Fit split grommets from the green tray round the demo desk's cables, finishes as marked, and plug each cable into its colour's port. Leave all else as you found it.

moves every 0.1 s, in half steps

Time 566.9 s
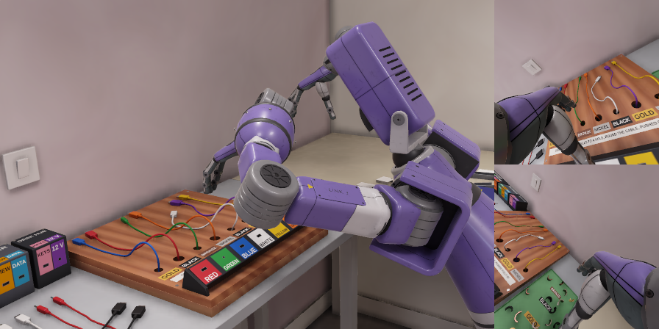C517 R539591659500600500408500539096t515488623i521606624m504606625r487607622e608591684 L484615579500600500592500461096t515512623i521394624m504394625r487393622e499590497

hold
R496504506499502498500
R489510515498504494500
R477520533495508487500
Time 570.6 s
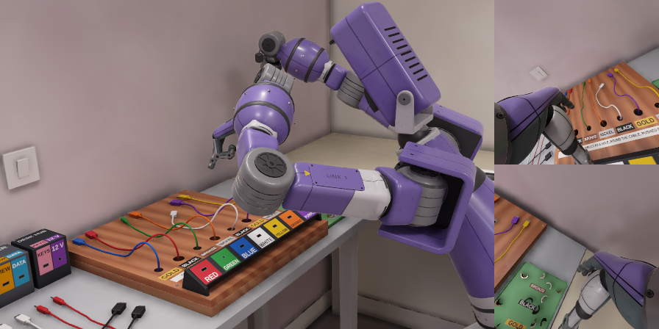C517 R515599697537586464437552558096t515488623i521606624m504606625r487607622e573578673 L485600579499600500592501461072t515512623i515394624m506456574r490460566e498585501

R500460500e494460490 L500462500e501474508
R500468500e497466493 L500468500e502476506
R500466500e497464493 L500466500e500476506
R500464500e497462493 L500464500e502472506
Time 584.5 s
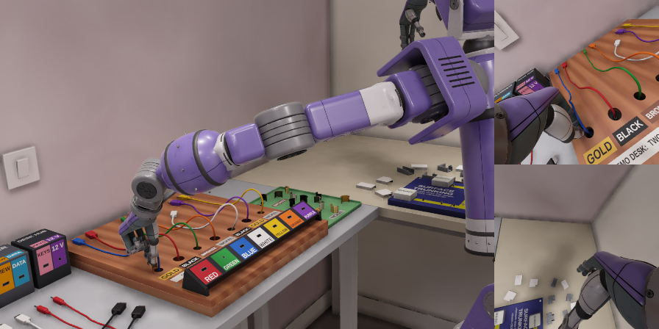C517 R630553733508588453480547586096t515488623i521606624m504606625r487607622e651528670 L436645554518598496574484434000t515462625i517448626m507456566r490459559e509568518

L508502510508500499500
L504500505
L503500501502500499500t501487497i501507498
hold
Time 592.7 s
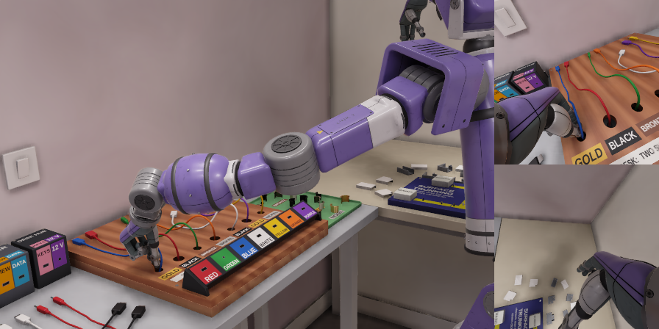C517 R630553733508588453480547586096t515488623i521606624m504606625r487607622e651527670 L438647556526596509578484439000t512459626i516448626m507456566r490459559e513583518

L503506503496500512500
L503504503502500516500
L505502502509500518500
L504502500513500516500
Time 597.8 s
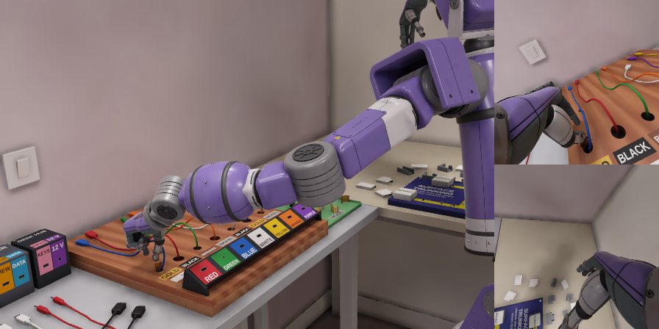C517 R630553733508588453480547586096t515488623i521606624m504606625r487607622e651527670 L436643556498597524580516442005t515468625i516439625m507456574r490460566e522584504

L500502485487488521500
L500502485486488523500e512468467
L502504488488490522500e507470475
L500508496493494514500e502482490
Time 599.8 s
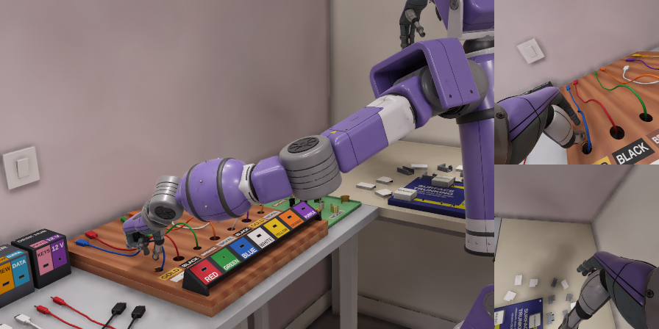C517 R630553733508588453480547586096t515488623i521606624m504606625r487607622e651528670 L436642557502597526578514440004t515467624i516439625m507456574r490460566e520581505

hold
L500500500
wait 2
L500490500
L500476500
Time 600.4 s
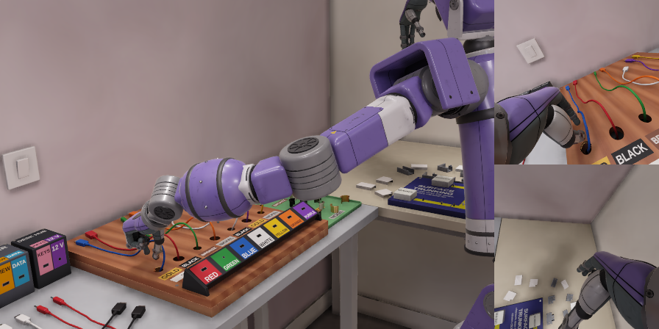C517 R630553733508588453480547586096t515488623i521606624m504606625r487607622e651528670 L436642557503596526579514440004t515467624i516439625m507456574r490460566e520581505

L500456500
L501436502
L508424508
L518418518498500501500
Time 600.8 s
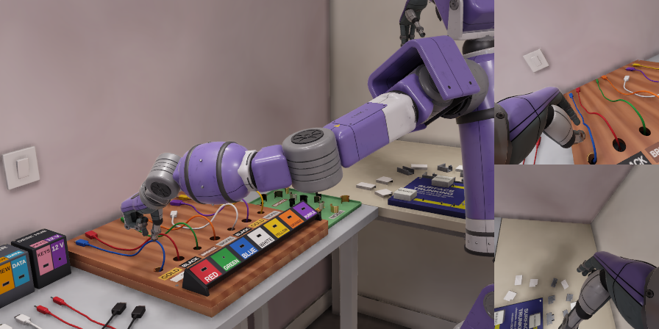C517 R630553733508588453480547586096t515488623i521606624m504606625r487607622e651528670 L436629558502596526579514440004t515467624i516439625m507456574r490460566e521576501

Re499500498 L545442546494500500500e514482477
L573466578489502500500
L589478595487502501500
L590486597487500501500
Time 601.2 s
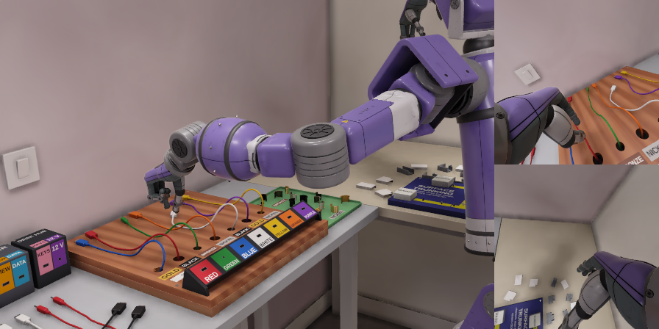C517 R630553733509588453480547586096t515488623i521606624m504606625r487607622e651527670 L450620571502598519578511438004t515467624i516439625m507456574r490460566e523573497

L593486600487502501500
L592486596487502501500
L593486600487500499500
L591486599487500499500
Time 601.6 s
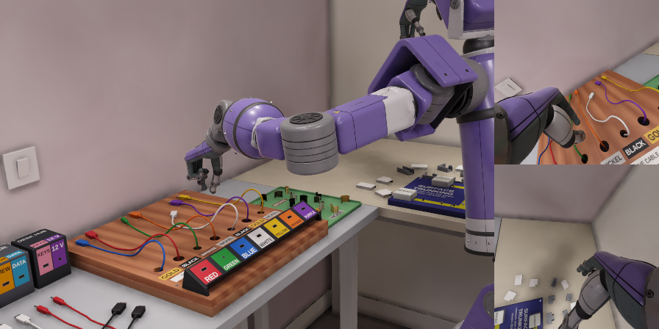C517 R630552733509588453480547586096t515488623i521606624m504606625r487607622e651527670 L471616592501600509578505437004t515467624i516439625m507456574r490460566e518568503

L582488589487500501500
L575490577489500500500
L553492556493500499500
L533496534e484474539
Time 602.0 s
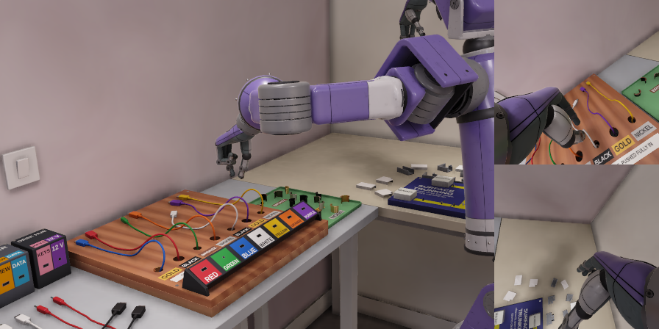C517 R630553733508588453480547586096t515488623i521606624m504606625r487607622e651528670 L487614609500600500577500437004t515467624i516439625m507456574r490460566e509554519

L515498515e494492518
L504500505500500500500e498500505
Le500500500
L500500500
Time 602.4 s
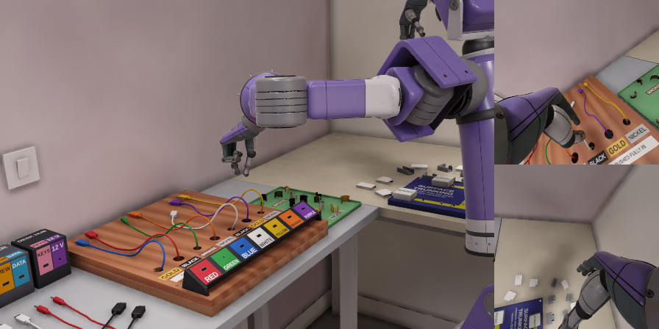C517 R630553733508588453480547586096t515488623i521606624m504606625r487607622e651528670 L488614610500600500578500437004t515467624i516439625m507456574r490460566e508554520

hold
L499500498
L497500497
L494500496498500501500
L490498496
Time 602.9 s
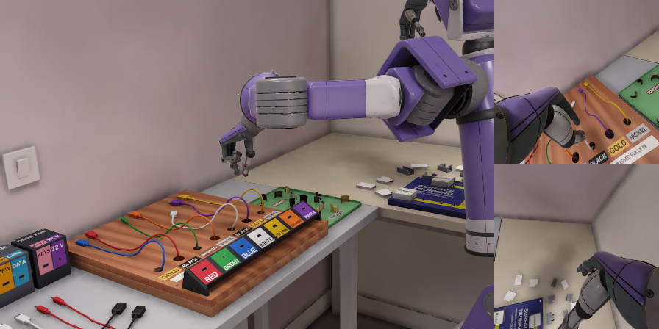C517 R630552733508588453480547586096t515488623i521606624m504606625r487607622e651528670 L488614610500600500578500437004t515467624i516439625m507456574r490460566e509554519

L487498495498502501500
L485498491496502500500e501492497
L482498488e501490497
L478496488496500502500e503490497
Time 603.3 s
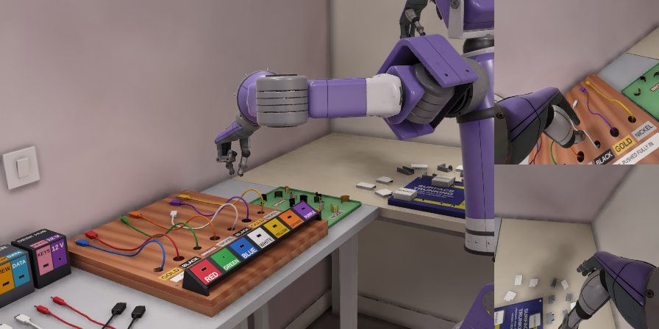C517 R630552733508588454480547586096t515488623i521606624m504606625r487607622e651527670 L484613608500600498577499436004t515467624i516439625m507456574r490460566e509553519

Re498502501 L476500484494500502500e502492495
L473496483
L472494479496502500500
Re502500499 L469494476496502500500e505486491
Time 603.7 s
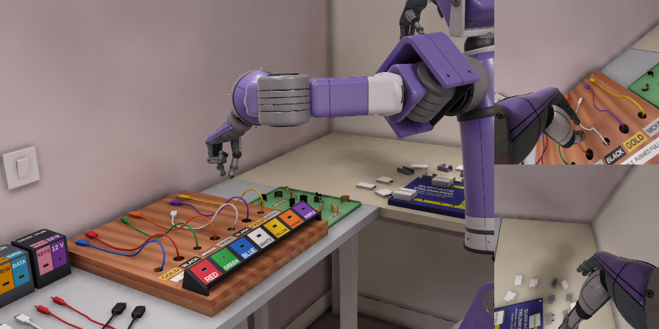C517 R630553733508588453480547586096t515488623i521606624m504606625r487607622e651527670 L479613604499600494577497436004t515467624i516439625m507456574r490460566e510553517

L466494475496500502500
L465490473496500502500
L465496469496500500500e507486491
L463492468496500502500
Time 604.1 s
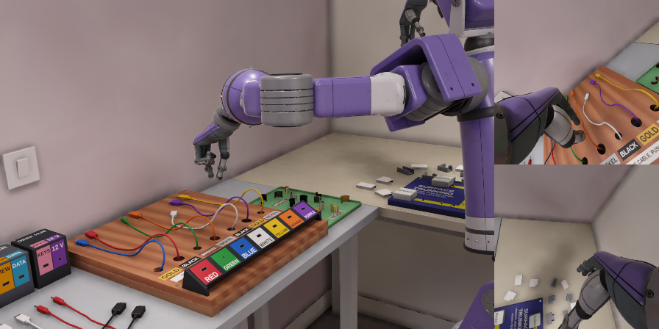C517 R630553733508588453480547586096t515488623i521606624m504606625r487607622e651527670 L471612598499600491576495435004t515467624i516439625m507456574r490460566e511551515

L460488465496498502500e508486488
Re500506504 L462496461e509484490
L462492461e509484485
L464498459
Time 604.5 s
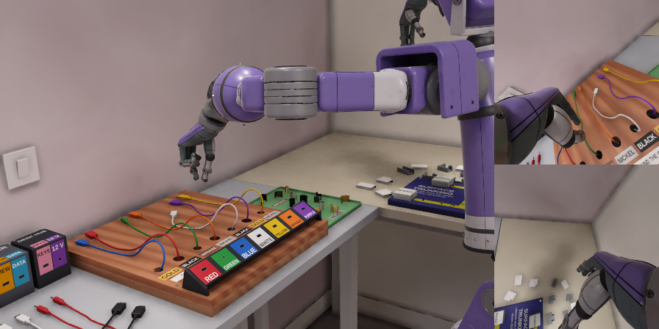C517 R630554733509588453480548586096t515488623i521606624m504606625r487607622e651527670 L463610590499599489577494436004t515467624i516439625m507456574r490460566e512549512

L464490461500498500500e511500485
L467498457499498498500e509512485
Re501508502 L468500459501498497500e509512485
Re504510505 L468498459502498499500e510508483
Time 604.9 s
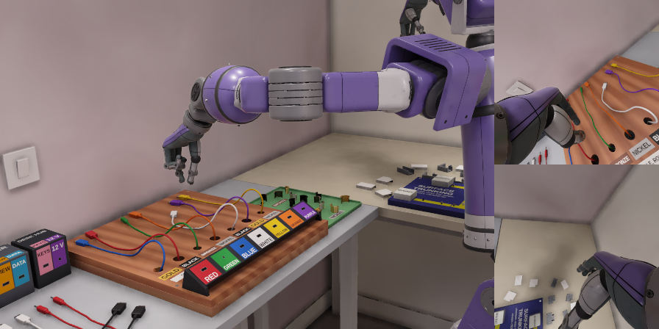C517 R629552733508588454480547586096t515488623i521606624m504606625r487607622e650526669 L455608582499600490577494437004t515467624i516439625m507456574r490460566e514549508

L473506461504500498500e511510485
L472490464505500502500e509502481
L475508461e504510488
L475506467504498498500e504510490
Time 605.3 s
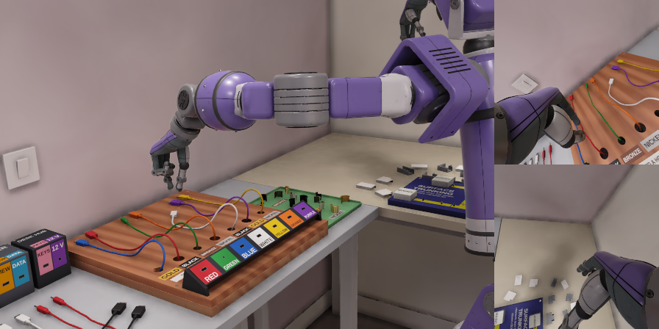C517 R630552733508588453480547586096t515488623i521606624m504606625r487607622e651528670 L449609573500600493577496437004t515467624i516439625m507456574r490460566e516551505

Re498502501 L479506470e506512489
Re498500501 L481508471504500500500e506514489
L483506475e504510490
Re500500500 L486510476504500500500e503512492
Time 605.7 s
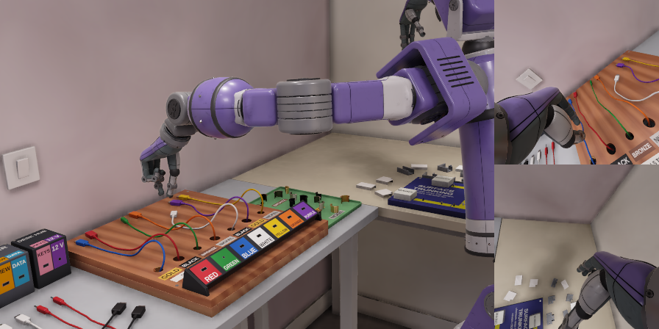C517 R630552733508588453480547586096t515488623i521606624m504606625r487607622e650528670 L445611567500600496578497437004t515467624i516439625m507456574r490460566e517553503

Re500498500 L487508479e503512492
Re499496498 L489506483503500501500e502510495
L489510485502500499500e498508496
Re500498500 L491506489e501508497
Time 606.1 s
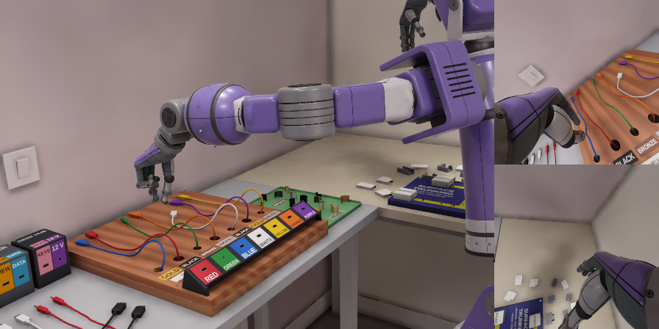C517 R630553733508588453480547586096t515488623i521606624m504606625r487607622e650528670 L442613564500600498578499437004t515467624i516439625m507456574r490460566e518555502

L494506490503500501500e500506496
Re500498500 L494504492e501506497
L495504493e500504496
Le499502498
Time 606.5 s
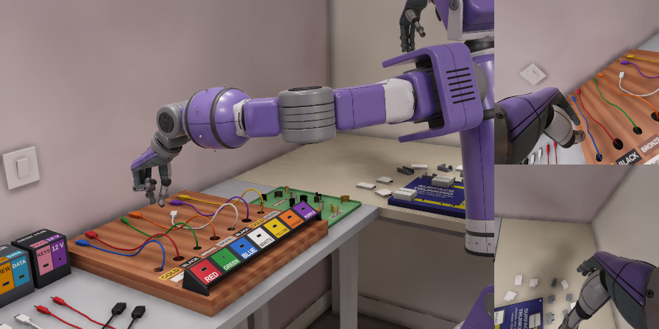C517 R630552733508588453480547586096t515488623i521606624m504606625r487607622e650528670 L441613562500600500578500437004t515467624i516439625m507456574r490460566e518556502

hold
L500500500502500499500
hold
L499500498500500500500
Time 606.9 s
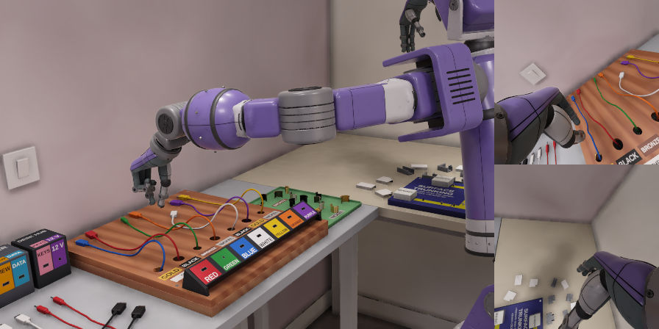C517 R630553733508588453480547586096t515488623i521606624m504606625r487607622e651528670 L441614562500600500578500437004t515467624i516439625m507456574r490460566e518557502

hold
L505502507
L512502519500498500500
L525506539500494500500
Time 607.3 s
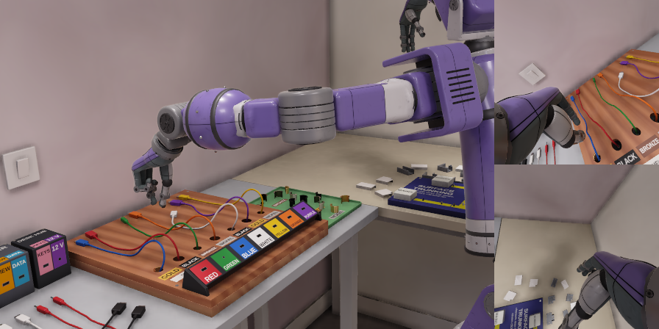C517 R630553733508588453480547586096t515488623i521606624m504606625r487607622e651528670 L442614563500600500578500437004t515467624i516439625m507456574r490460566e518557502

L543510567500492500500
L556514587500488500500
L564516603500486500500
L567516611500486500500
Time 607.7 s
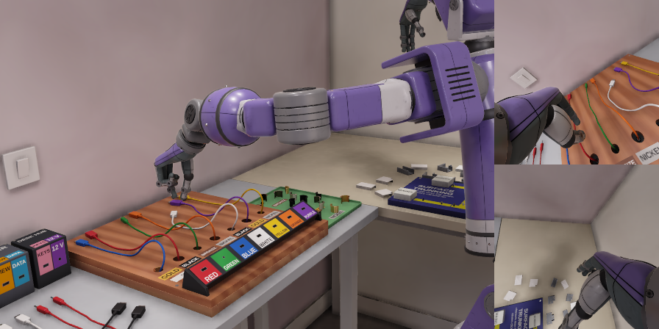C517 R630553733508588453480547586096t515488623i521606624m504606625r487607622e651528670 L454617581500600500583500444004t515467624i516439625m507456574r490460566e515558506

L567516609500486500500
L568516608500484500500
L569518610500484500500e465524577
L567516609500486500500e466522590
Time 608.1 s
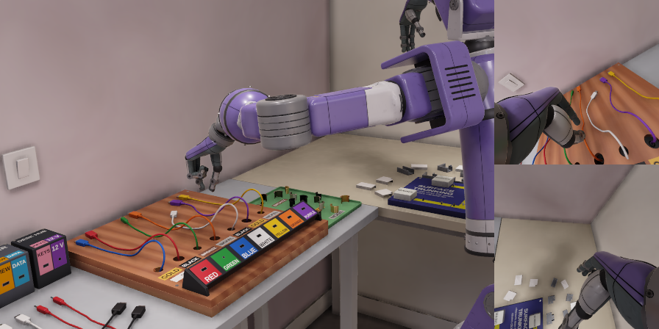C517 R630553733509588453480547586096t515488623i521606624m504606625r487607622e651528670 L468620604500600499588500453004t515467624i516439625m507456574r490460566e508563520

L569516610500486500500e470522601
L571522609499486498500e478528609
L567512611502486499500e487526616
L568514608500484500500e498526620
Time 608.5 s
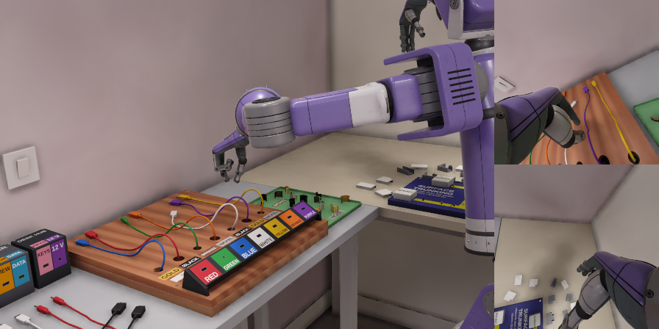C517 R630552733509588453480547586096t515488623i521606624m504606625r487607622e651528670 L484624628500600500593500463004t515467624i516439625m507456574r490460566e504569543

L567518604500486500500e508526624
L567520604501488502500e520524622
L562524598501490502500e528524614
L557526591502492504500e534522603
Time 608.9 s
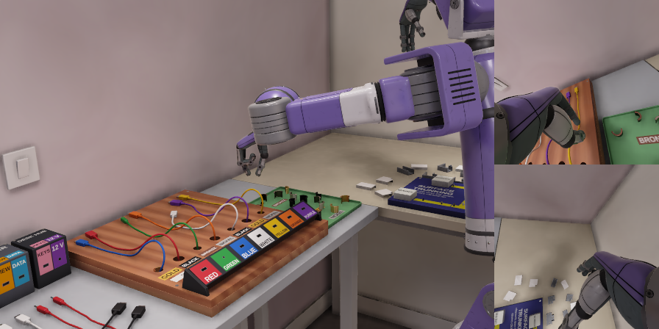C517 R630552733508588453480547586096t515488623i521606624m504606625r487607622e651527670 L498628651499600500596500472004t515467624i516439625m507456574r490460566e508574569

L552534578502494506500e538524588
L547530572503496507500e541520578
L545536566500498506500
L542538565500500506500
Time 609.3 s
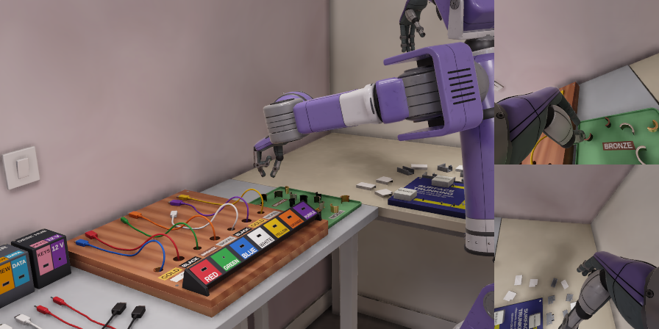C517 R630553733509588453480547586096t515488623i521606624m504606625r487607622e651528670 L509635667495600500597505476004t515467624i516439625m507456574r490460566e517579587

L543534567503500507500
L545536566503498507500
L545538566503498507500
L541534563503500507500
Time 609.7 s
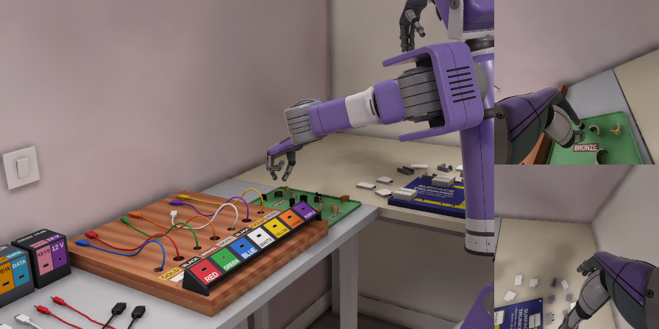C517 R630553733509588453480547586096t515488623i521606624m504606625r487607622e651528670 L518643681490600501597510477004t515467624i516439625m507456574r490460566e531584602

L536530556502500506500
L530524546502500504500
L519516531502500504500
L509508518
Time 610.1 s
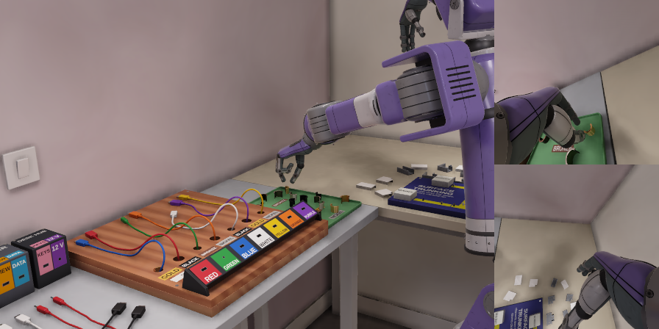C517 R630553733508588453480547586096t515488623i521606624m504606625r487607622e651528670 L524649691487599502597513477004t515467624i516439625m507456574r490460566e545586611

L503504507
hold
hold
hold
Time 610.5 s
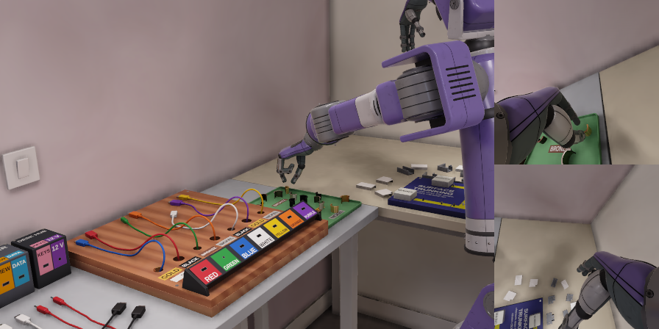C517 R630553733508588453480547586096t515488623i521606624m504606625r487607622e651528670 L525649692487599503596514477004t515467624i516439625m507456574r490460566e546586612

L500506500
L498514501
L499522503501498502500
L499526503
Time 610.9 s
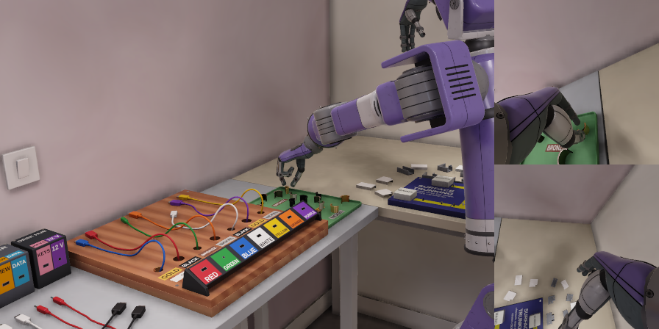C517 R630553733508588453480547586096t515488623i521606624m504606625r487607622e651528670 L524652693486599503597514478004t515467624i516439625m507456574r490460566e548587613

L501524502502500499500
L500514500
hold
L500502500
hold
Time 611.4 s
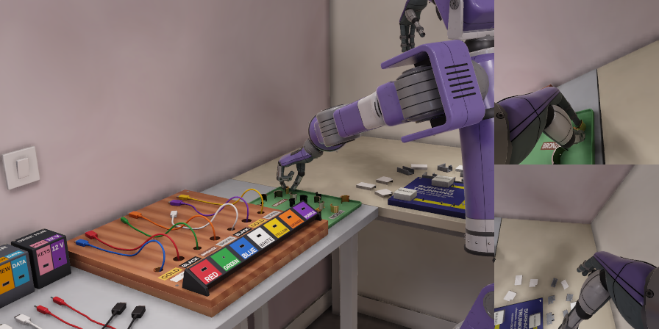C517 R630553733508588453480547586096t515488623i521606624m504606625r487607622e651528670 L524655693487599504597514478004t515467624i516439625m507456574r490460566e550589613

hold
Lt500498500i500502500
Lt500496500i501504500
hold
Lt500496500i501504500
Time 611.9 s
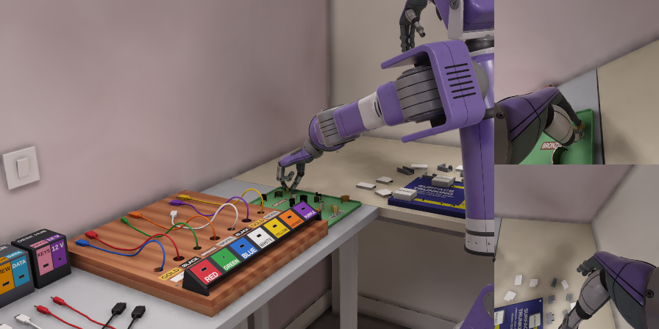C517 R630553733508588453480547586096t515488623i521606624m504606625r487607622e651528670 L524655693487599503597514478000t515464624i516442625m507456574r490460566e550589613

Lt500497500i500504500
Lt500497500i500504500
Lt500496500i500505500
Lt500498499i500503499m500500499
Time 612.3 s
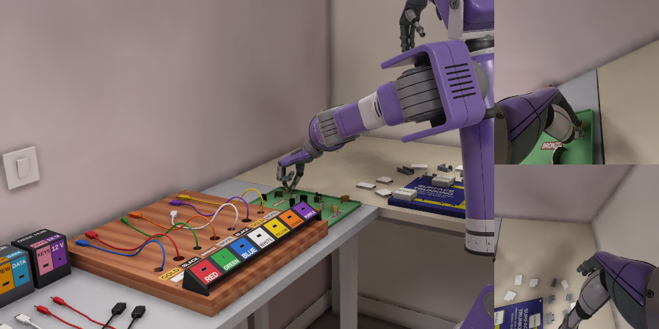C517 R630553733508588453480547586096t515488623i521606624m504606625r487607622e651528670 L524655693487599503597514478000t515461625i516445626m507456574r490460566e550589613

Lt500495498i501505498m500500497r500500497
Li501505497
Lt501490497i501505498m500500497r500500497
Lt501490498m500500497r500500497
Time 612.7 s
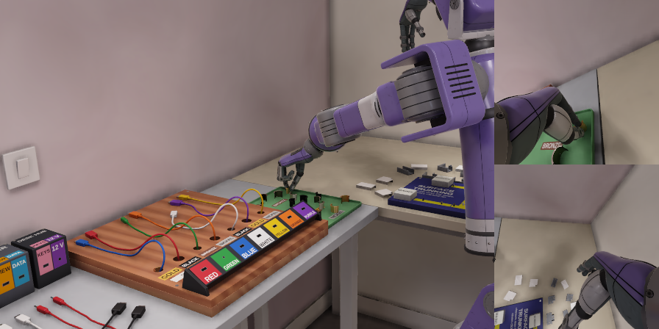C517 R630553733508588453480547586096t515488623i521606624m504606625r487607622e651528670 L524655693487599503597514478000t515461624i517447625m507456571r490460563e550589613

R500500500 Lm500500497
hold
Lt501494498i501507498m500500497r500499498
hold
